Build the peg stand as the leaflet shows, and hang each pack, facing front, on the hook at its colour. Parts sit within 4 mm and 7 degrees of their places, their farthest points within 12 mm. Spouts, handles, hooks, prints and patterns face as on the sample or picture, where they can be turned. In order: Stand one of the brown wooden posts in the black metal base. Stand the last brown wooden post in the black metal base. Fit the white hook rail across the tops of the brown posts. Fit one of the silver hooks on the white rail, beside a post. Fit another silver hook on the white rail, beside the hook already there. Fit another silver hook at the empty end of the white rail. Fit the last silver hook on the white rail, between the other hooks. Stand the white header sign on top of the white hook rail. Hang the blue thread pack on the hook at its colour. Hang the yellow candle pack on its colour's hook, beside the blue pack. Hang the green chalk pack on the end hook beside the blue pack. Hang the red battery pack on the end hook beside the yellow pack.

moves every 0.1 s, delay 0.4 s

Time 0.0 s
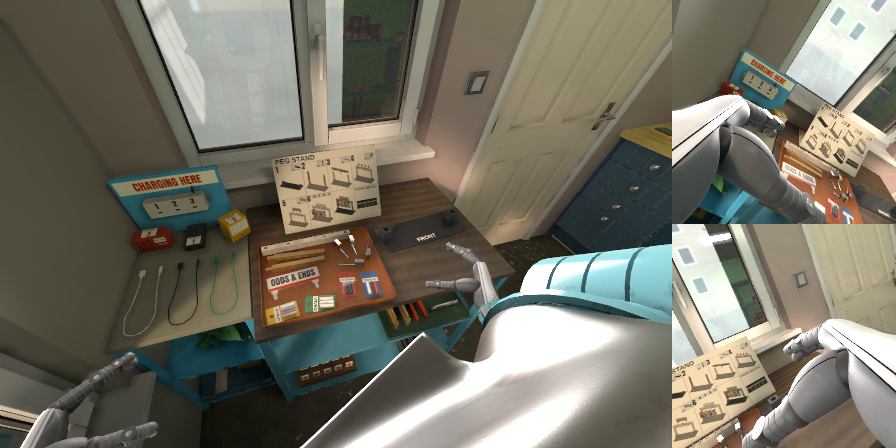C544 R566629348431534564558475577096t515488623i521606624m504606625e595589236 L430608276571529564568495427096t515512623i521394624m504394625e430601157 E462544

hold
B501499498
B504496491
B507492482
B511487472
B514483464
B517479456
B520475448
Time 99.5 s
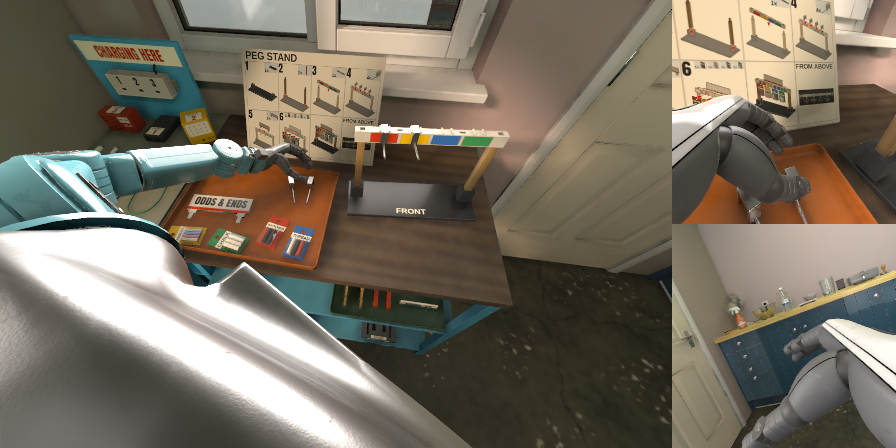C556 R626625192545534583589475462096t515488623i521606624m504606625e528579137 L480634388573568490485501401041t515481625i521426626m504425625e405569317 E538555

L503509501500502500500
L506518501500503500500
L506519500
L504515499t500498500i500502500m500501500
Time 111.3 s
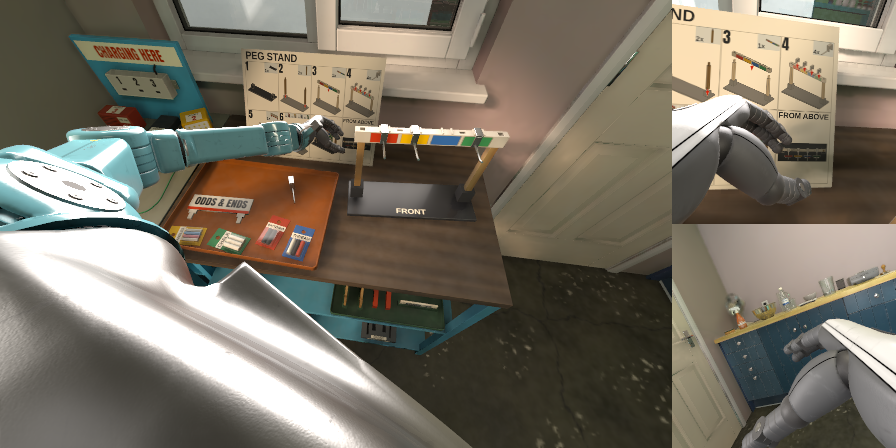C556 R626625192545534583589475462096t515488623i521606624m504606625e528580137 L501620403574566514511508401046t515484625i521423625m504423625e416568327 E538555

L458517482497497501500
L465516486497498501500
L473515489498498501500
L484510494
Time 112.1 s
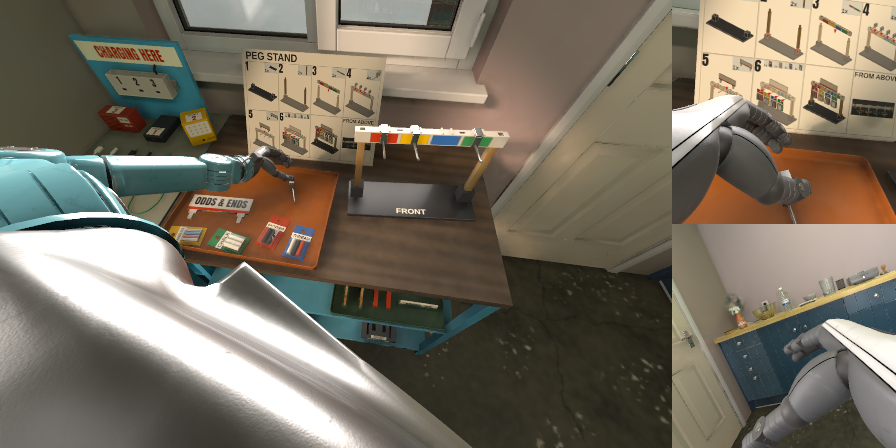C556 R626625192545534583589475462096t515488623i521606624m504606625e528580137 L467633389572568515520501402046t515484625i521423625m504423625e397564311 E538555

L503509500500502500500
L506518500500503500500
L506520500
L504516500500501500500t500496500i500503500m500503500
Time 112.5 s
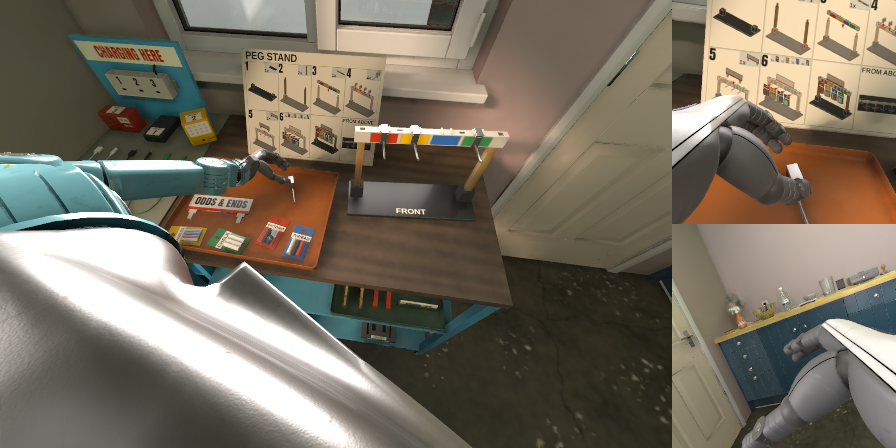C556 R626625192545534583589475462096t515488623i521606624m504606625e528580137 L465634388572568515521500402046t515484625i521423625m504423625e396565310 E538555

L503511500i500502500m500501500
L502507500t501491498i500505499m500503499
Lt500498500i500501500m500501500
L500501500t500494499i500504500m500503500
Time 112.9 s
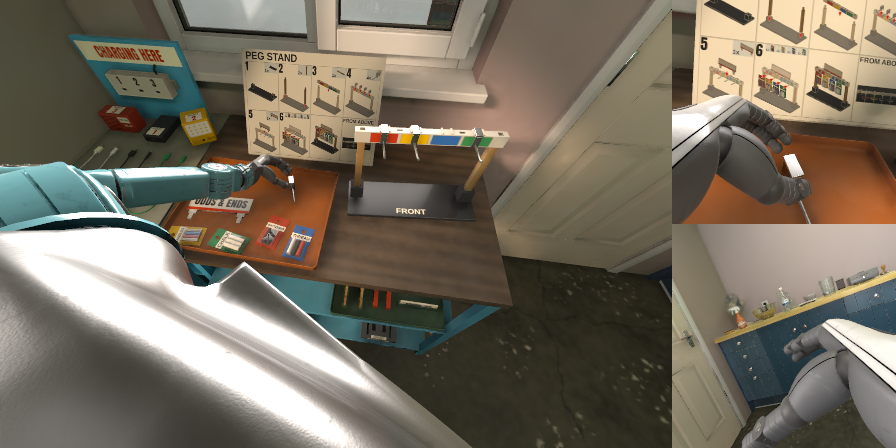C556 R626625192545534583589475462096t515488623i521606624m504606625e528580137 L467640388572568513519500402046t515484625i521423625m504423625e399570309 E538555

Lt499502500i500501500m500501500
Lt500497500i500505500m500505500
Lt500498500i500504500m500505500
Li500504500
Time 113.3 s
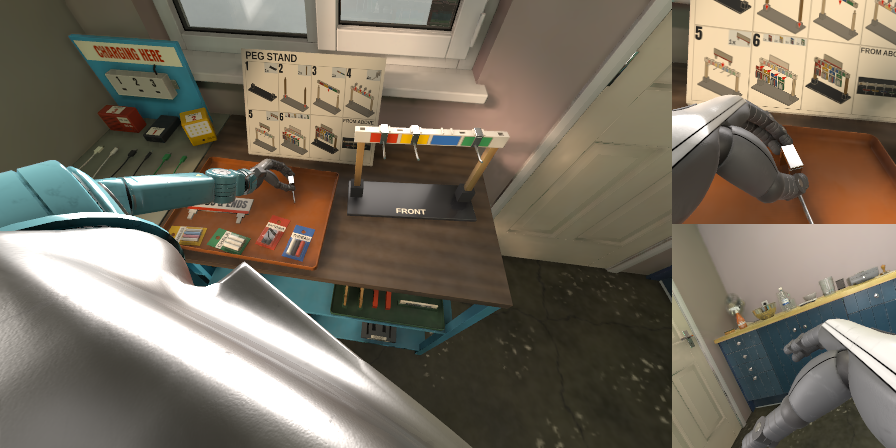C556 R626625192545534583589475462096t515488623i521606624m504606625e528580137 L467643388572568513518500402036t516477624i521427625m504425625e401573309 E538555

Lt500497500i500504500m500505500
Lt500497500i500504500m500505500
Lt500502500i500499500m500505500
Lt500496499i500502499m500500499
Lt501489497i500506498m500501498
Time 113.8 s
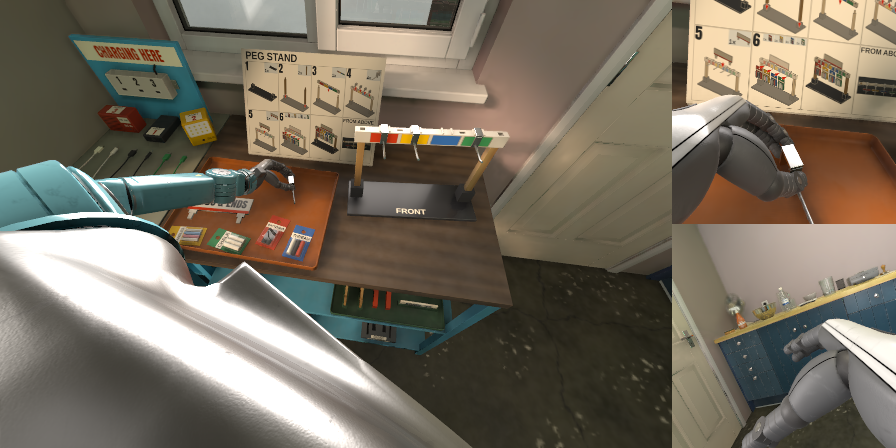C556 R626625192545534583589475462096t515488623i521606624m504606625e528580137 L467643388572568513518500402029t515475624i521431625m504431625e401573309 E538555

Lt501482496i500510498m500502499
Lt501485497m500504499
L500497500t501486497m500505499
L500491500i499510497m500506498
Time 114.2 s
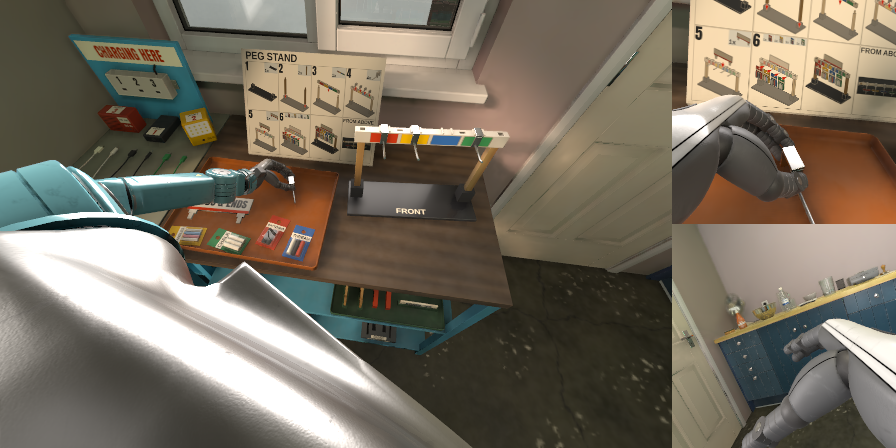C556 R626625192545534583589475462096t515488623i521606624m504606625e528580137 L467643388572568513518500402028t515476624i521433625m504434626e401573309 E538555

L500482500
L499474500
L500476500
L500487500
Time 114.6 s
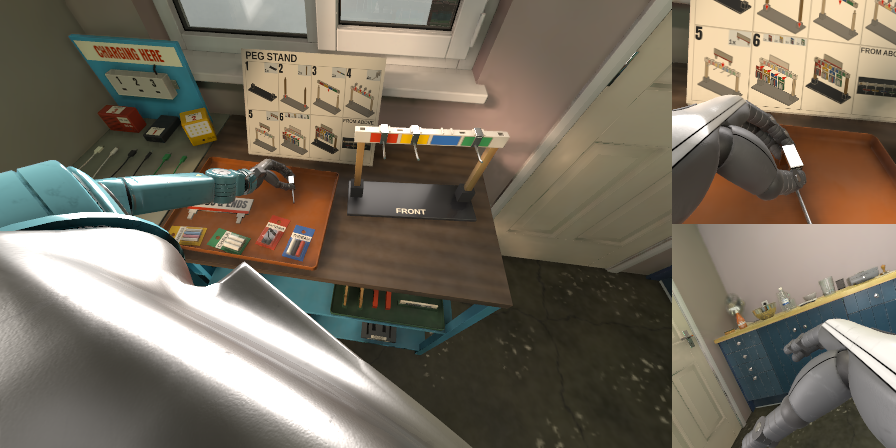C556 R626625192545534583589475462096t515488623i521606624m504606625e528580137 L467643388572568513518500402025t515473624i522433625m504433625e401573309 E538555

hold
hold
L500500500
L502498499
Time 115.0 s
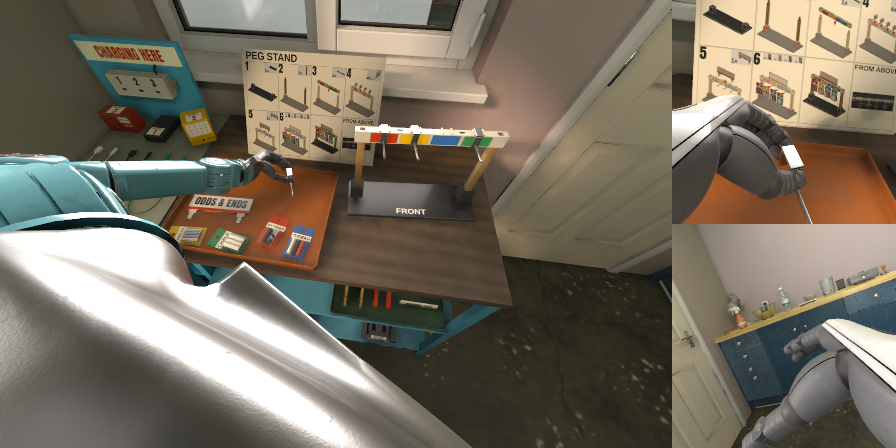C556 R626625192545534583589475462096t515488623i521606624m504606625e528580137 L467634388572568513518500402025t515473624i521434625m504433625e397565311 E538555

L509490495501500500500
L517481490502499500500
L527474482503499500500
L534471477504498500500e499493503
L539471474505498499500e502499504
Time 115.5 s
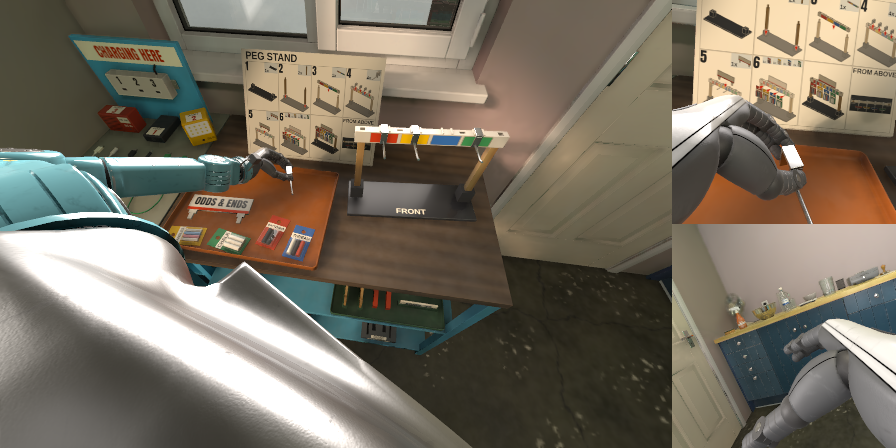C556 R626625192545534583589475462096t515488623i521606624m504606625e528580137 L468633388572568513518500402025t515473624i521434625m504433625e397564311 E538555

L541471473505499499500
L542471474505499499500
L542470475504499499500
L542469478504500499500
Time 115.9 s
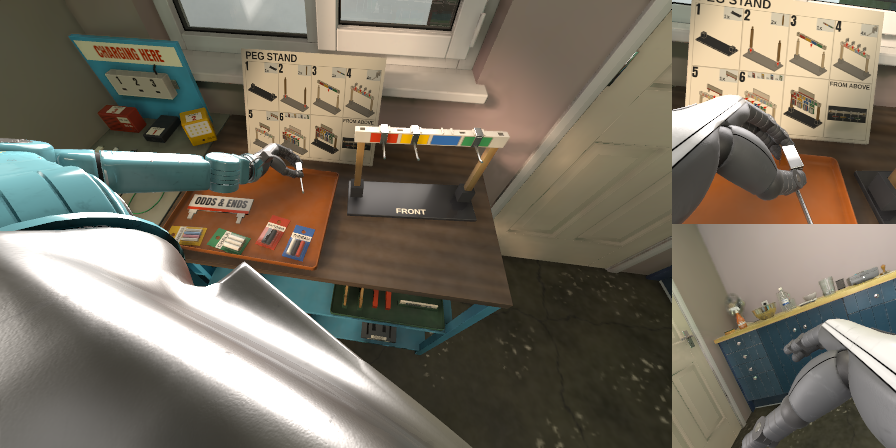C556 R626625192545534583589475462096t515488623i521606624m504606625e528580137 L478623382572568517520504402025t515473624i521434625m504433625e396560312 E538555

L541467481504501499500
L541464486503502498500e526521511
L540462490502504498500
L540462497501506498500
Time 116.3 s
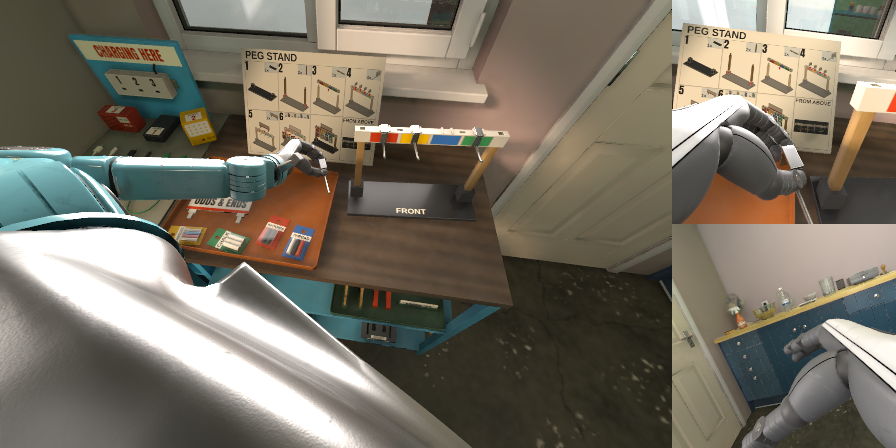C556 R626625192545534583589475462096t515488623i521606624m504606625e528579137 L495611371572565524523510403025t515473624i521434625m504433625e399566313 E538555

L541464503499508498500
L544467510497508499500
L547471515496509500500
L550478517495509501500
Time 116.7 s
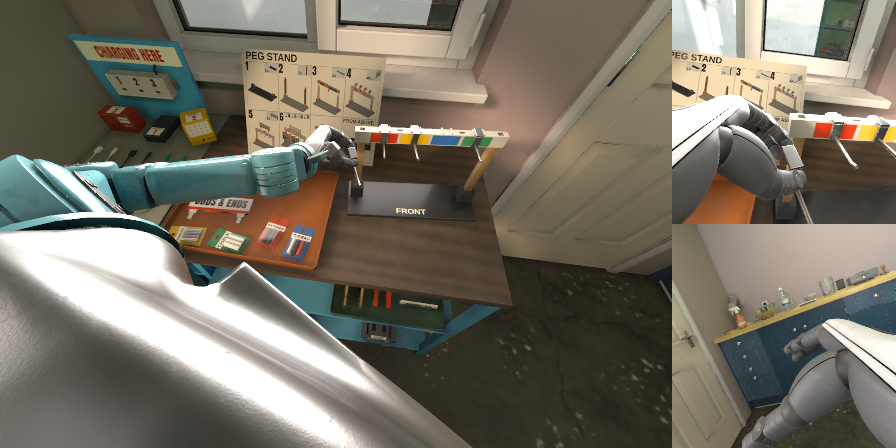C556 R626625192545534583589475462096t515488623i521606624m504606625e528580137 L512596365574563525520515403025t515473624i521434625m504433625e410576317 E538555

L551484518495508501500
L552491518495507502500e552494518
L550497517495507502500e550491515
L544502516495506502500e544492509
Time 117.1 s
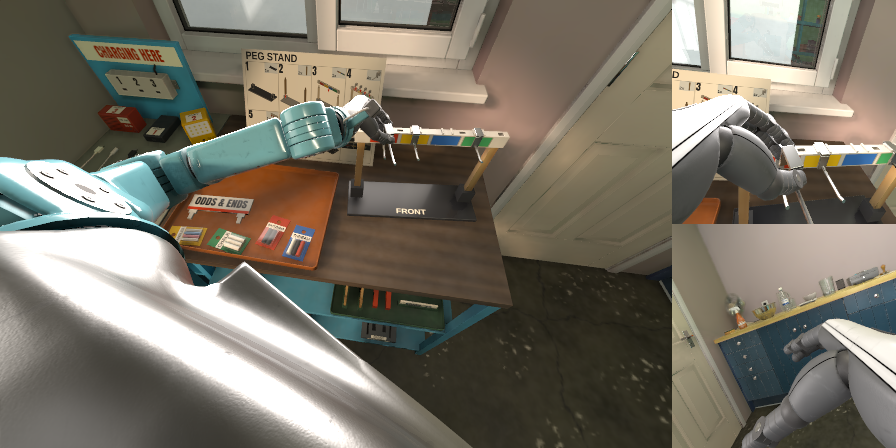C556 R626625192545534583589475462096t515488623i521606624m504606625e528580137 L530583367577563514509511401025t515473624i521434625m504433625e427579326 E538555

L536507513496504502500e536494504
L524511510497502501500
L514513506498501501500
L506509504
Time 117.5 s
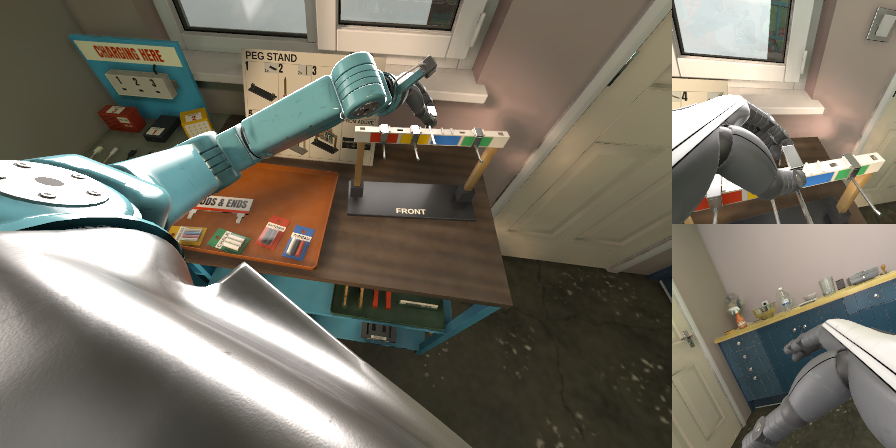C556 R626625192545534583589475462096t515488623i521606624m504606625e528580137 L552578374575566500497503400025t515473624i521434625m504433625e449576334 E538555

hold
hold
hold
L499502500
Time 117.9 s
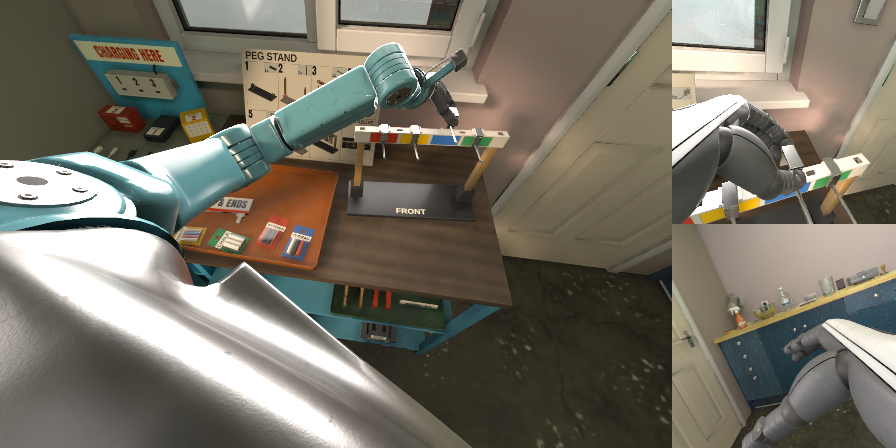C556 R626625192545534583589475462096t515488623i521606624m504606625e528580137 L563581377574567493493498400025t515473624i521434625m504433625e460575335 E538555

L499504500
L499505499500499500500
L499506499
L499506499
L499506500
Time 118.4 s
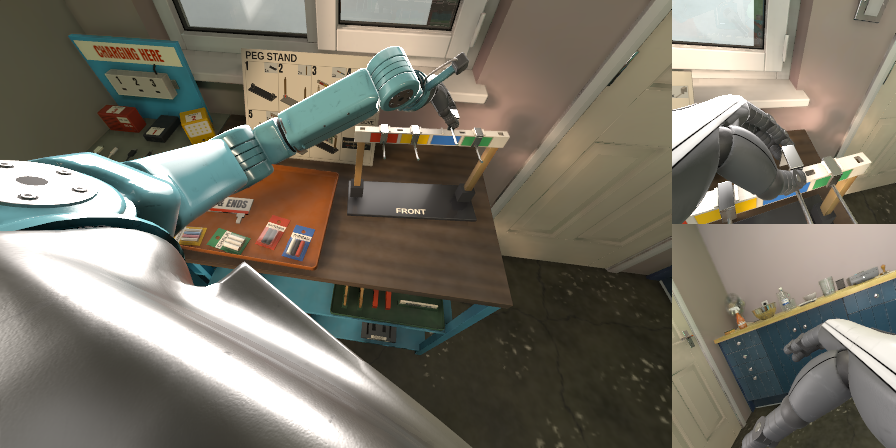C556 R626625192545534583589475462096t515488623i521606624m504606625e528580137 L564583378573568493493498400025t515473624i521434625m504433625e460575335 E538555

L500506501
L500506500
L500506500
L500506500
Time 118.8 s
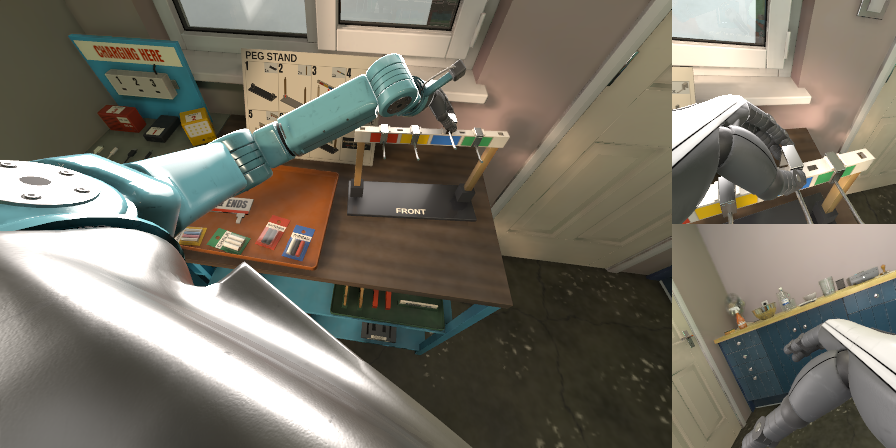C556 R626625192545534583589475462096t515488623i521606624m504606625e528580137 L563585377573568494493498400025t515473624i521434625m504433625e460576334 E538555

L500506500
L500506499
L500506500
L500506500
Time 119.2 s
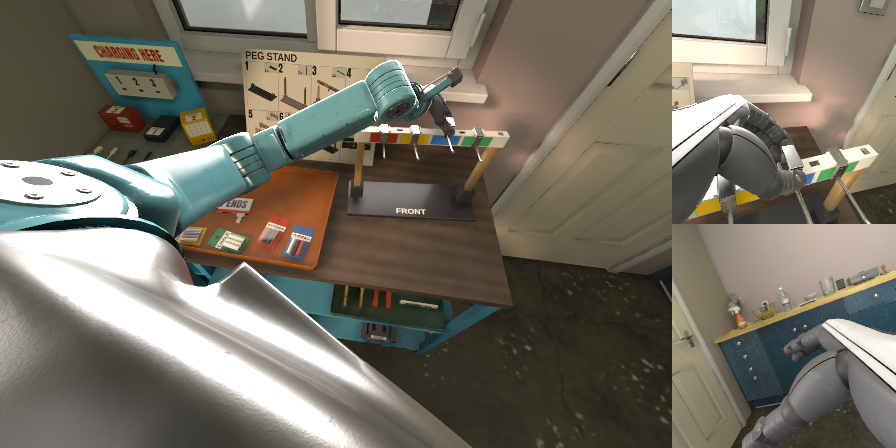C556 R626625192545534583589475462096t515488623i521606624m504606625e528580137 L563588378573568494494498400025t515473624i521434625m504433625e460577333 E538555

L500506500
L500506500
L500506500
L500505500
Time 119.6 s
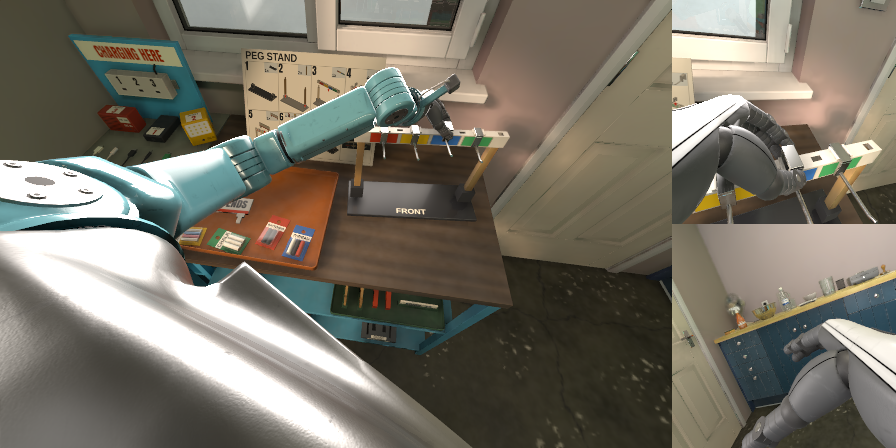C556 R626625192545534583589475462096t515488623i521606624m504606625e528580137 L563590377573568494493498400025t515473624i521434625m504433625e459578333 E538555

hold
hold
Lt501490497i500507498m500503499
Lt500497500i500502500m500501500
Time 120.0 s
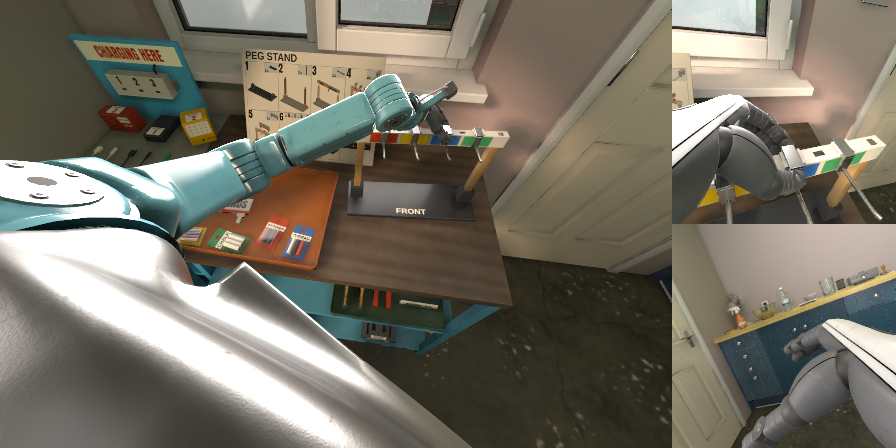C556 R626625192545534583589475462096t515488623i521606624m504606625e528580137 L563593378573568494494498400025t515473624i521434625m504433625e459579332 E538555

Lt500501500i500499500m500499500
Lt500501500i500499500m500498500
Lt500502500i500498500m500498500
Lt500502500i500498500m500497500
Lt500505500i500494500m500495500
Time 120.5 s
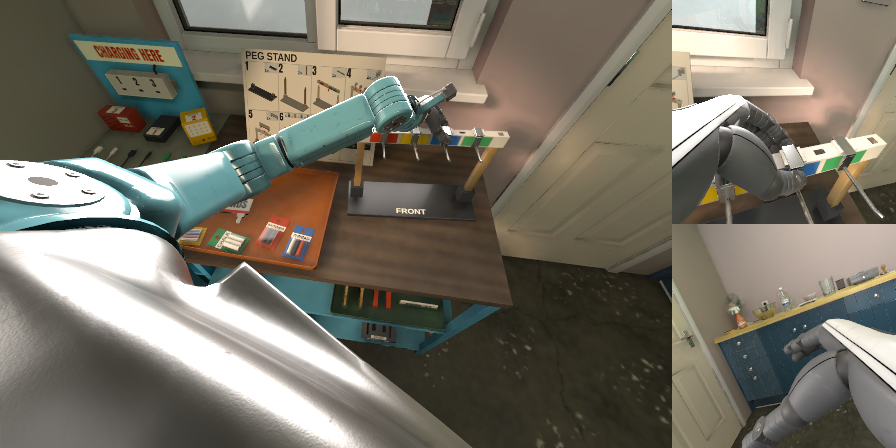C556 R626625192545534583589475462096t515488623i521606624m504606625e528580137 L563593378574567494494498400026t515474624i521433625m504433625e459580332 E538555

hold
hold
hold
Lm500499500
hold
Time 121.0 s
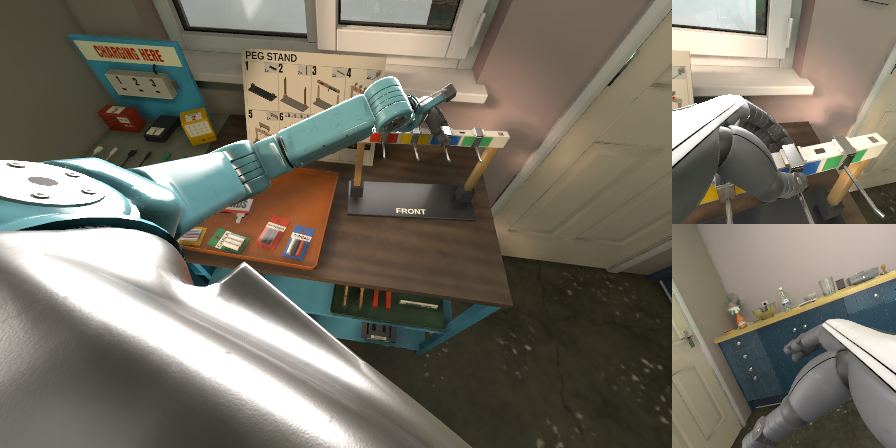C556 R626625192545534583589475462096t515488623i521606624m504606625e528580137 L563594378573568494494498400033t515477624i521430625m504429625e459580332 E538555

hold
L500499500
L498495500
L494490500
L490484499498498500500
L485479496496496501500e491491507
L478473492492493501500
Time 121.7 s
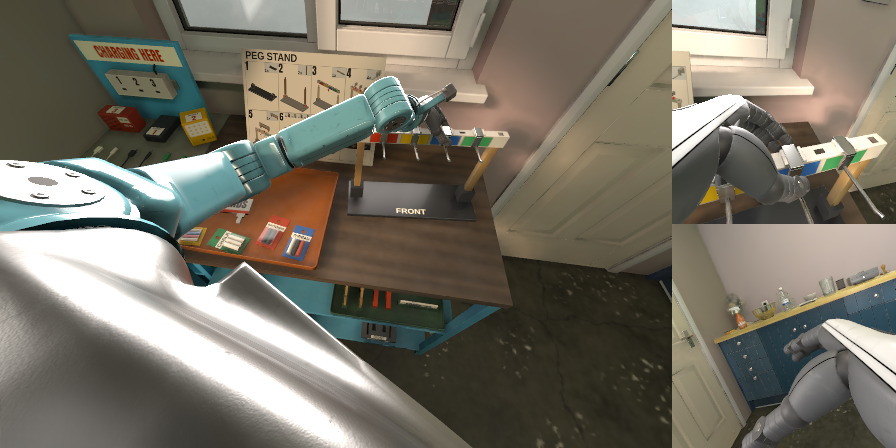C556 R626625192545534583589475462096t515488623i521606624m504606625e528580137 L563593378573568494494498400040t515480624i521426625m504426625e459580332 E538555

L472471488488490500500
L468473486486487499500
L465478486485487499500t500503500i500497500m500498500
L459483486484488498500t500509500i500492500m500492500
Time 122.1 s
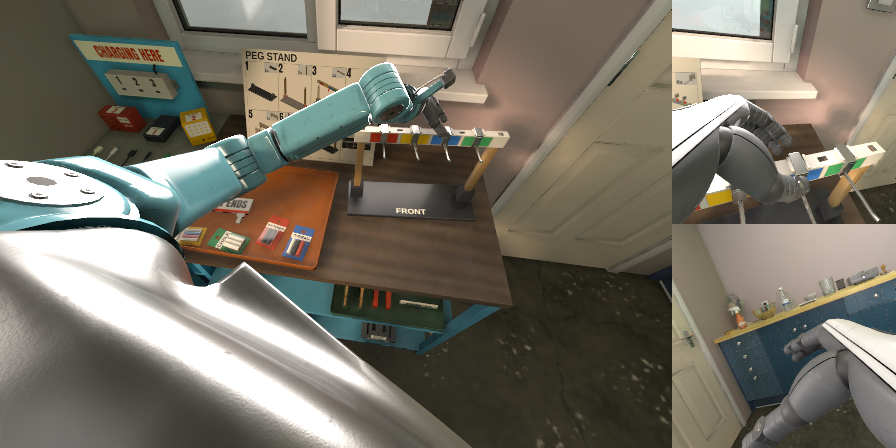C556 R626625192545534583589475462096t515488623i521606624m504606625e528579137 L559587377573568494496495400040t515480624i521426625m504426625e457577333 E538555

L453488488484489497500t500510500i500490500m500490500
L448498493486493497500t500508500e455496494
L445507497488498497500
L445515501491502497500
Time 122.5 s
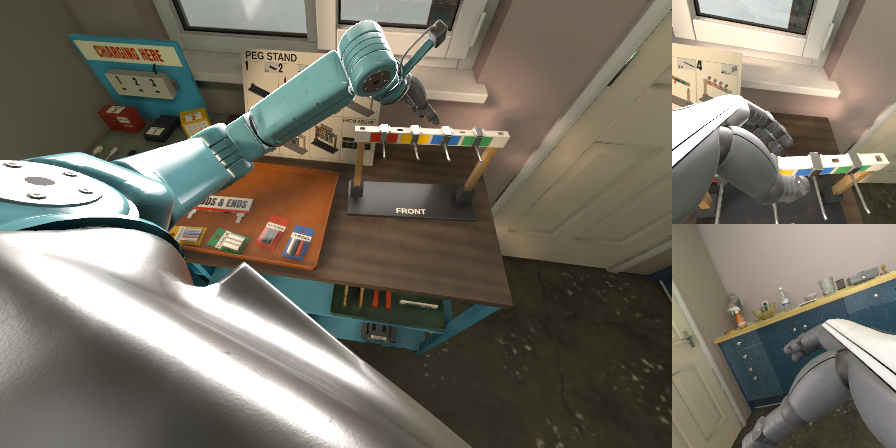C556 R626625192545534583589475462096t515488623i521606624m504606625e528579137 L546576372575566494513477403041t515481624i521425625m504425625e451575335 E538555

L447521504494505498500
L449524505497507500500
L450526506500508503500
L451526505502508505500
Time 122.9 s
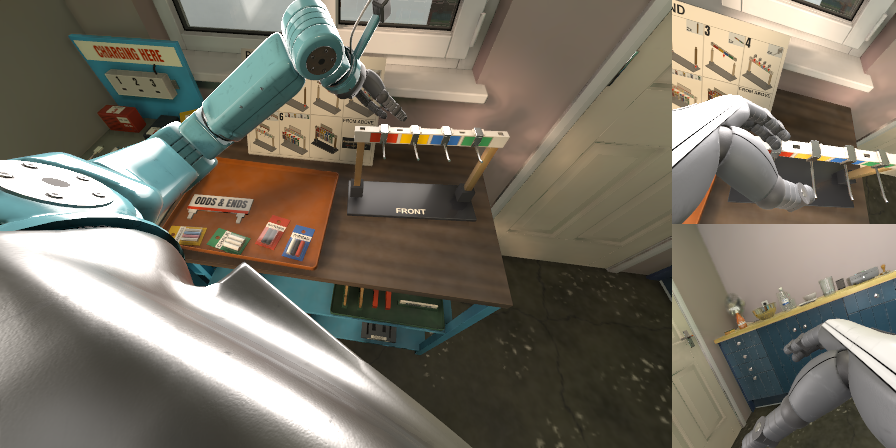C556 R626625192545534583589475462096t515488623i521606624m504606625e528579137 L526574368579561490521458412060t515490624i521416625m504416625e433573333 E538555

L452527505503508506500e469491475
L452528504504508508500e477500474
L451528503505508509500e482506474
L451527502506507511500
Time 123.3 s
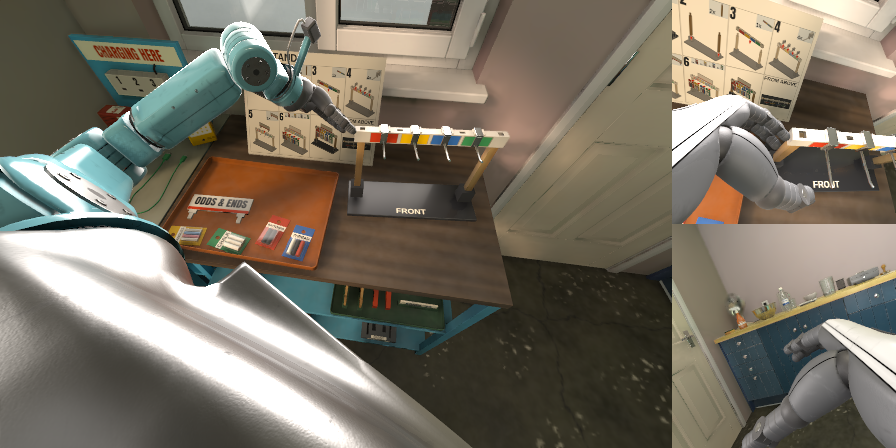C556 R626625192545534583589475462096t515488623i521606624m504606625e528579137 L504584370578560480513454412061t515491624i521416625m504415625e410568323 E538555

L452527501507507512500
L452526501507507514500
L452526500508507515500
L452526499509506515500
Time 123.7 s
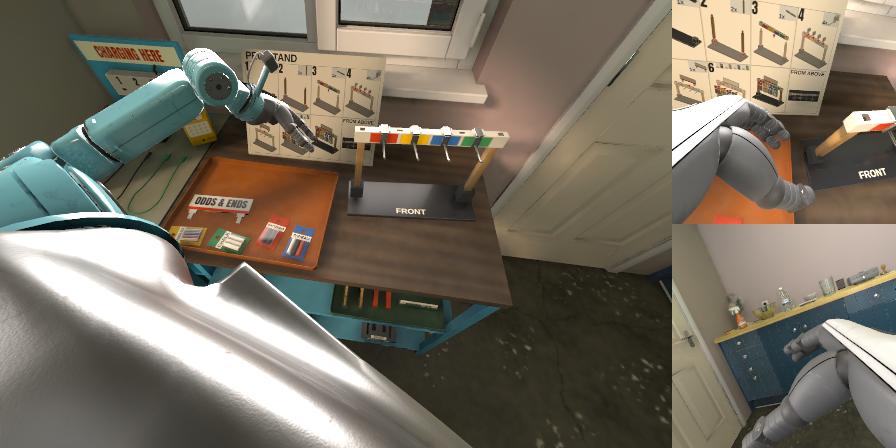C556 R626625192545534583589475462096t515488623i521606624m504606625e528580137 L484595371569568475507460409061t515491624i521416625m504415625e399567312 E538555

L453527499509506515500
L453527498509507516500
L454527498509507516500
L454528498509506516500
